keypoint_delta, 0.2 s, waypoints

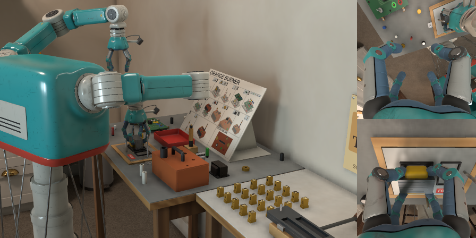R -164 594 1637, 0 100 0, -32 0 -95, 49, tips 0 -31 122, 31 0 122, 0 31 122, -32 0 122. L -241 338 1781, 0 100 0, 78 0 -62, 69, tips 0 41 123, 41 0 123, 0 -41 123, -41 0 123. Base. Camera 638, 0 30 95, 100 0 0

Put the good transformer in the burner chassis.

R500502500495500485505500513t500533483i455497468m500456470r545497468 L500500500503500497496500503t500501500i501500500m500499500r499500500 B500500500
